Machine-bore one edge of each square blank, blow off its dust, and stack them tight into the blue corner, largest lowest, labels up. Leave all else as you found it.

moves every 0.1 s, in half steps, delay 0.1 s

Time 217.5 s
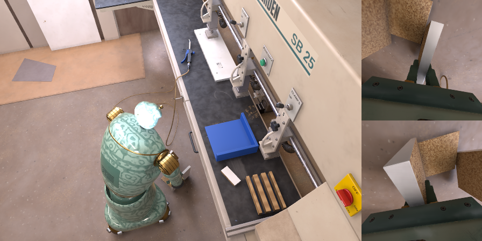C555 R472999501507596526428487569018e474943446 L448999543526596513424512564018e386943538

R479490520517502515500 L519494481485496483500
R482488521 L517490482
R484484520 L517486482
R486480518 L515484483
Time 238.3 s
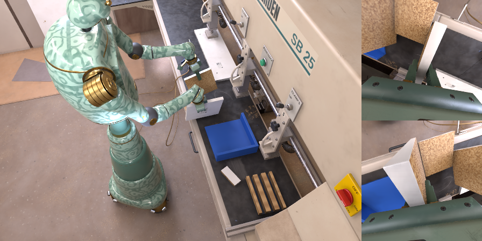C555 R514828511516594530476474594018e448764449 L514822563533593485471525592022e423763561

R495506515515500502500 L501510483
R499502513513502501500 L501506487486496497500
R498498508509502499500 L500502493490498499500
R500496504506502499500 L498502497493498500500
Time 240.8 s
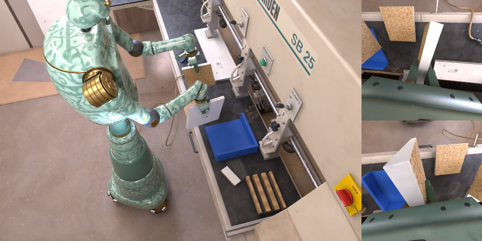C555 R515819497511599511457495590018e452763447 L511810568525597494505505600018e424762565

R498472440466450495500 L491452478518580498500
R499468434470446493500 L494450475519580493500
R501466426475442490500 L495450477519574486500
R503462422480440484500 L498454478522564479500
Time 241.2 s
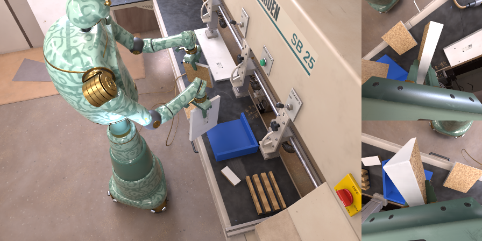C555 R515814486513599491429516568018e453763442 L510800563523597495558490581018e425760569

R505464426485446479500e492508401 L499458484522552475500
R508464434489454474500 L499462484521546470500
R509466443489464471500 L502462485518542468500
R509470450490472469500 L502464485515540467500
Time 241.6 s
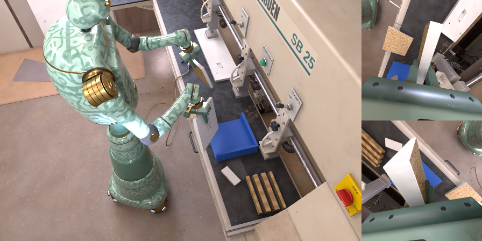C555 R516807471533594489412534533018e451764423 L510791560539592498581466548018e419761575

R508472457492478465500 L503462486512538467500
R508472460492480465500 L502464485510536468500
R508470460495482465500 L503462482508536467500
R508470460497482464500 L502462480503534467500
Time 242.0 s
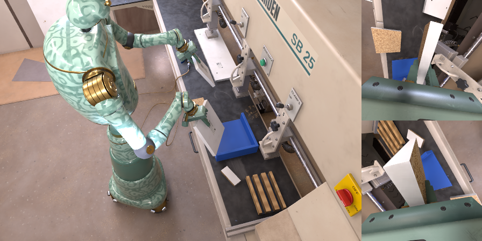C555 R519801460559580492421560512018e447760401 L511784556561579491579441517018e410761584

R510468459497484464500 L503462482500534467500e468494527
R508466457497484464500 L501464483500532469500
R509464454499484465500 L501462483496532472500
R510462451501484464500 L498464482494532471500
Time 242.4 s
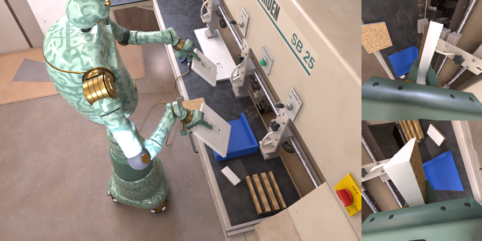C555 R521795453576565498435576504018e444755390 L512777552572565477567426501018e405760588

R511458446501484464500 L498464482494532471500
R509454443502482466500 L498466482493530474500e490482530
R511450439503480467500 L499462484489530474500e495480527
R513448438505478471500 L498462482486528474500e498482523
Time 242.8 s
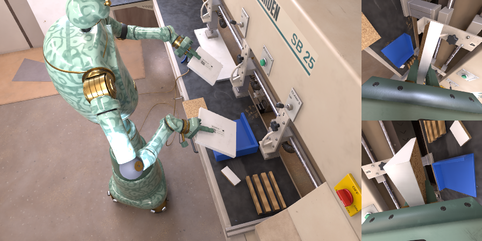C555 R523788442589544510456590498018e440744375 L512770549576549457550414490018e402756596

R517444433506476472500 L501460483486524474500e501486516
R517438428510474475500 L501458483485522472500e502496503
R519434425510476475500 L502454485484518470500e499510487
R522432425509484473500 L502448485483510468500e497526469
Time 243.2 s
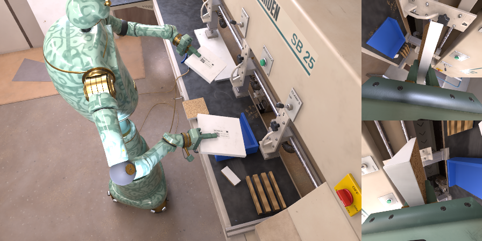C555 R527775426592523532476597498018e436722360 L512761544572526436528404493018e402754598

R521436435508486471500 L503446482485510465500
R518442449506482468500 L503448482490516461500
R510460468502482473500 L501460487496516467500
R506480487 L501478494
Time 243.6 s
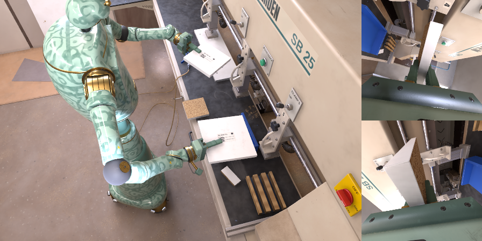C555 R531764414590505543494600500018e436715358 L513752541570504428506400500018e403759591

hold
L496496500
L496496500498500497500
R496496500502500496500
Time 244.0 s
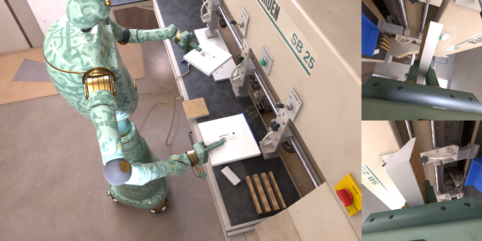C555 R532763412589501546499600500018e436714358 L513749540568500426500400500018e404760589

hold
hold
hold
hold
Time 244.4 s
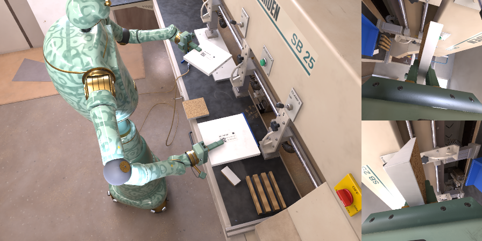C555 R531763412589500546500600500018e436714358 L513749540568499426499400500018e404760589

hold
R497494502 L496498500
hold
R497494502 L497496499497502499500
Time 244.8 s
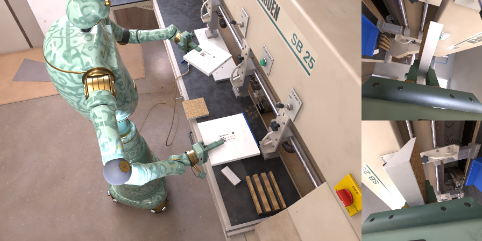C555 R531762412589500546500600500018e436714358 L513749540568499426499400500018e403760589

L498496501
L498496501499500498500
hold
R497496499 B500504500
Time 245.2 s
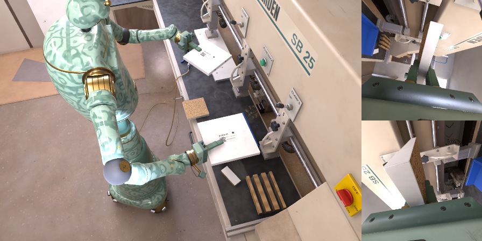C555 R531762412589500546500600500018e436714358 L513749540567499426499400500018e404760589

B499510500
B498518500
B497526500
B496534500
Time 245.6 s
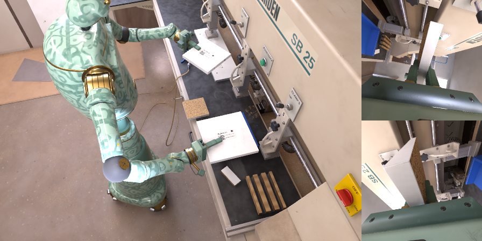C555 R530763416589500546500600501018e435714362 L512749544567500426499400500018e402760593

B496540500
B496545500
L497498502 B495548500
B495550500
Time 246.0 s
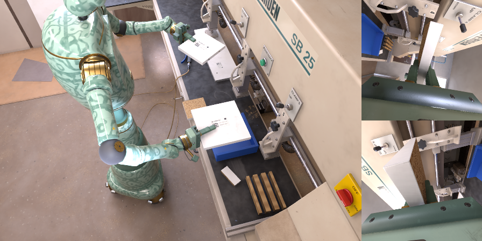C555 R524762433589500546500600500018e429714377 L506749561567499426499400500018e397760608

B495551501
B495551501
B495550500
B495547500
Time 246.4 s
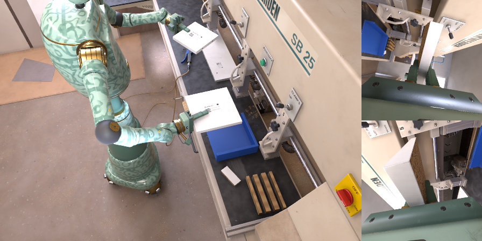C555 R516762457589500546500600500018e421714402 L497749585567499426499400500018e388760633

B496542500
B496537500
B497530500
B497522500
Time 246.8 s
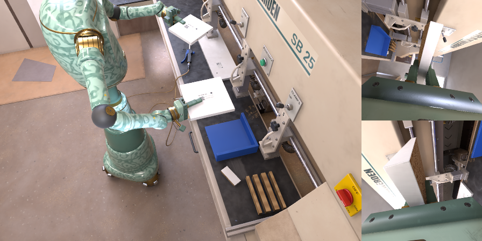C555 R511762471589500546500600500018e416714414 L492749599567499426499400500018e384760645

B499514500
B499506500
hold
hold
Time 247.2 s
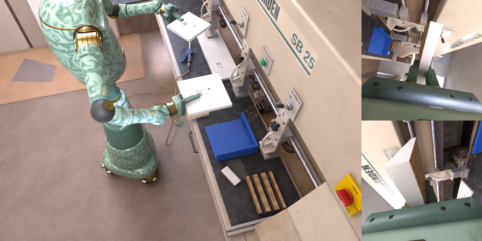C555 R509762475589500546500600500018e414714420 L491749603567499426499400500018e381760651

hold
hold
hold
R498498501 L498500501
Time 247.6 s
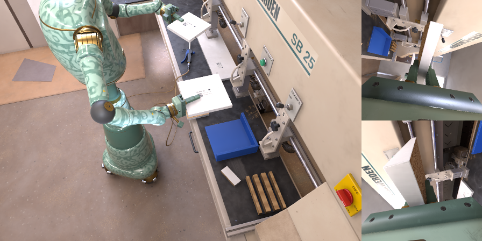C555 R509762475589500546500600500018e414714420 L491749603567499426499400500018e381760651

R497504499e500506500 L497504499e501510494
R497512499e500512500 L497510499e500522488
R498518501e499522498 L497518499e500532486
R498524501e497530499 L498526501e500538486
